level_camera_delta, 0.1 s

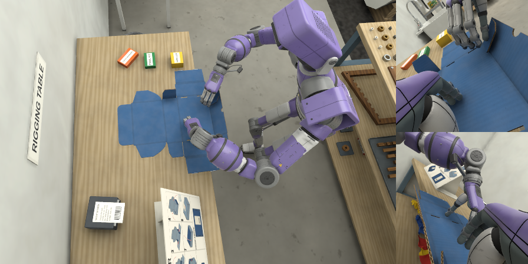R 132 1196 672, -18 92 -36, -42 -40 -82, 37, tips 14 22 124, 21 74 125, 4 74 125, -12 75 122. L 60 1232 523, -2 100 2, 30 3 -95, 95, tips 15 8 124, 21 -101 125, 4 -102 125, -12 -102 122. Base. Camera 2108, 6 92 39, 100 -6 0

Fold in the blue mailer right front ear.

R468471523490504505501t502500500i500500500m500500500r500501500 L502513499499501498485t496493501m502505502r500500500 B500500500
